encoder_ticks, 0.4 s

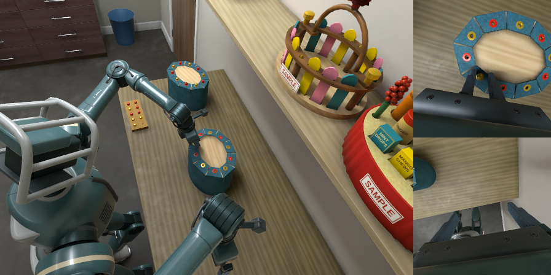R joints -14 140 38 91 -41 100 -151, 385 -288 413, 0 0 -100, 0 -100 0, 110. L joints 112 46 -107 107 -93 75 -118, 508 194 180, 33 0 -94, 0 -100 0, 26. Torso joints 344. Base. Camera 263 -437 1080, 26 56 -79, 94 -33 7
1891,3638,2478,3089,1584,3188,335,110,3317,2570,833,3267,986,2904,700,26,344,0,0,2048

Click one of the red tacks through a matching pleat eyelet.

1891,3639,2478,3089,1585,3188,336,110,3367,2628,853,3293,1016,2972,733,26,344,0,0,2048
